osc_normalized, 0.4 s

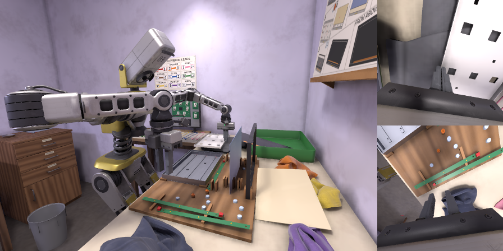R 324 -322 163, 0 0 -100, 93 -36 0, 26. L 441 428 48, 0 0 -100, -99 10 0, 1. Base. Camera 550 -805 401, -28 94 -20, 96 28 -4

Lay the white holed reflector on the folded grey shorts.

[0.000, 0.000, 0.000, 0.000, 0.000, 0.000, 0.52, -0.001, -0.001, -0.026, 0.000, 0.000, 0.000, 1.00, 0.000, 0.000, 0.000]
